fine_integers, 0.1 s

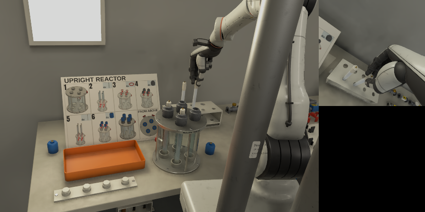R 704 6 247, 0 -1 -100, 99 16 0, 7, tips 21 49 177, 33 77 178, 9 79 177, -14 58 81, -31 58 74. Base. Camera -405 374 642, 89 -16 -42, -15 -99 7
70355,610,24745,20279,23941,-122,711,2103,4935,17661,3344,7681,17836,865,7871,17744,-1429,5808,8113,-3075,5847,7360,0,0,0

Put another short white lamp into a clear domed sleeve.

70444,550,27231,19549,24562,4,0,2217,6199,17304,3197,7070,17630,802,7321,17459,-1419,6005,7946,-3067,5937,7187,1,1,0
